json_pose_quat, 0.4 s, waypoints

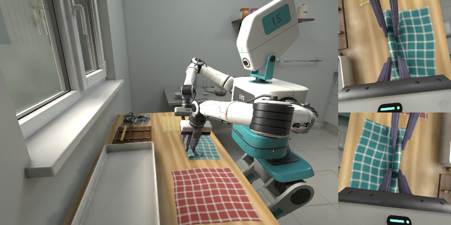R 405 -47 21, 7 36 -93, 100 1 8, 21. L 404 53 21, 8 -35 -93, -100 -1 -8, 21. Base. Camera 561 803 485, -7 -94 -34, -100 8 -1
{"right": {"position": [0.405, -0.047, 0.021], "rotation": [0.103, -0.684, -0.704, -0.158], "gripper": 0.021}, "left": {"position": [0.404, 0.053, 0.021], "rotation": [0.097, 0.693, -0.697, 0.157], "gripper": 0.021}, "base": [0.000, 0.000, 0.000]}

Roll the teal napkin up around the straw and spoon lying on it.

{"right": {"position": [0.415, -0.047, 0.028], "rotation": [0.033, -0.666, -0.711, -0.224], "gripper": 0.017}, "left": {"position": [0.414, 0.053, 0.028], "rotation": [0.027, 0.676, -0.702, 0.224], "gripper": 0.019}}
